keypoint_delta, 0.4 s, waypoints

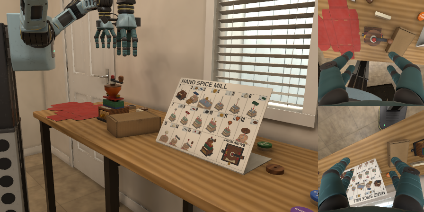R -120 26 1062, 0 100 0, -32 0 95, 92, tips 19 -54 133, 19 53 133, -19 53 133, -19 -53 133. L -275 6 1494, 1 100 0, 72 0 -69, 78, tips 19 46 131, 19 -48 131, -19 -48 131, -19 48 131. Base. Camera 406, 0 21 98, 100 -1 0

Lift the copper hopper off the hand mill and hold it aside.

R499500500502500495499500505t500497498i500504497m500504497r500496497 L411570580494500572501500429t500483500i500517500m500517500r500483500 B500500500
